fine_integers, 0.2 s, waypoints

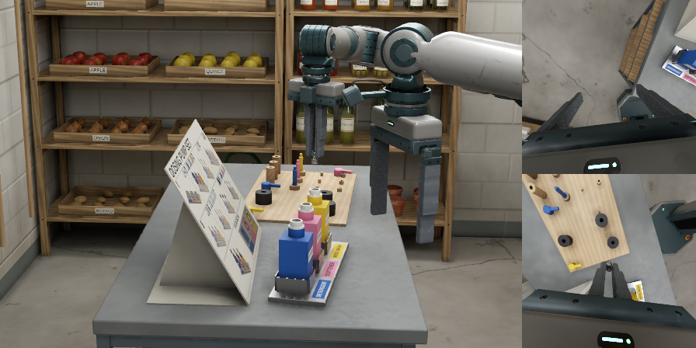R 490 -406 175, 0 0 -100, -54 84 0, 15. L 675 310 254, 0 0 -100, 0 -100 0, 128. Base. Camera 1323 1401 679, -35 -90 -27, -93 36 0
49019,-40576,17468,8748,-30134,35,1466,67471,31025,25431,-31403,-10,36,12800,0,0,0

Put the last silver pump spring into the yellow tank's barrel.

51891,-34262,18463,8774,-30188,-16,0,67453,31025,25428,-31415,-9,48,12800,4,16,5
